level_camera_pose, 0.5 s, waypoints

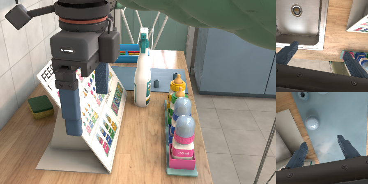R -118 404 1035, 1 100 0, 11 0 99, 73. L -69 223 369, 0 100 0, 20 0 98, 110. Base. Camera 1430, 1 48 88, 100 -2 0
R470601509501600500511500599073 L483556342500600500520500598110 B500500500

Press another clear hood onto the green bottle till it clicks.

R462611507500600499506501600073 B500500501
